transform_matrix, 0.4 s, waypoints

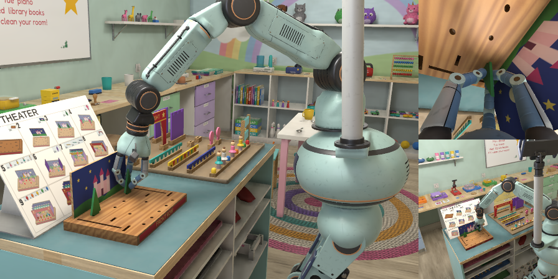R 496 379 55, 21 0 -98, 98 1 21, 4, tips 0 -12 147, 7 6 145, -7 6 145. Base. Camera -120 1361 476, 35 -90 -25, -93 -36 2
matrix: -0.007 0.978 0.206 0.496 1.000 0.006 0.004 0.379 0.003 0.206 -0.979 0.055; gripper: 0.004; thumb: 0.000 -0.012 0.147; index: 0.007 0.006 0.145; middle: -0.007 0.006 0.145
base: 0.000 0.000 0.000

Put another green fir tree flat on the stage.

matrix: -0.007 0.976 0.218 0.496 1.000 0.006 0.004 0.379 0.003 0.218 -0.976 0.052; gripper: 0.000; thumb: 0.000 -0.006 0.144; index: 0.003 0.002 0.143; middle: -0.004 0.002 0.143
